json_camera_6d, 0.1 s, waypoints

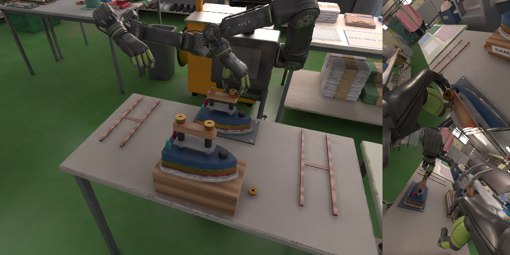R -169 -215 907, 20 78 60, 76 26 -59, 20, tips 16 22 106, 17 71 107, 6 44 74, -10 41 66, -22 39 59. L 159 -138 926, 1 77 64, -86 -32 40, 32, tips 15 -23 124, 24 -71 125, 6 -70 125, -10 -40 66, -21 -39 60. Base. Camera 667, 0 -77 -64
{"right": {"position": [-0.169, -0.215, 0.907], "rotation": [0.616, -0.572, 0.541, 0.763, 0.262, -0.592], "gripper": 0.020, "thumb": [0.016, 0.022, 0.106], "index": [0.017, 0.071, 0.107], "middle": [0.006, 0.044, 0.074], "ring": [-0.010, 0.041, 0.066], "little": [-0.022, 0.039, 0.059]}, "left": {"position": [0.159, -0.138, 0.926], "rotation": [-0.511, 0.551, -0.660, -0.859, -0.319, 0.400], "gripper": 0.032, "thumb": [0.015, -0.023, 0.124], "index": [0.024, -0.071, 0.125], "middle": [0.006, -0.070, 0.125], "ring": [-0.010, -0.040, 0.066], "little": [-0.021, -0.039, 0.060]}, "base": [0.000, 0.000, 0.000]}

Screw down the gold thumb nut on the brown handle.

{"right": {"position": [-0.170, -0.215, 0.907], "rotation": [0.617, -0.571, 0.542, 0.763, 0.264, -0.590], "gripper": 0.021, "thumb": [0.016, 0.022, 0.106], "index": [0.017, 0.072, 0.108], "middle": [0.006, 0.044, 0.073], "ring": [-0.010, 0.041, 0.066], "little": [-0.021, 0.038, 0.059]}, "left": {"position": [0.158, -0.138, 0.925], "rotation": [-0.521, 0.546, -0.656, -0.854, -0.327, 0.406], "gripper": 0.030, "thumb": [0.015, -0.026, 0.124], "index": [0.024, -0.068, 0.125], "middle": [0.006, -0.068, 0.125], "ring": [-0.010, -0.040, 0.065], "little": [-0.021, -0.039, 0.059]}, "base": [-0.001, -0.001, 0.000]}
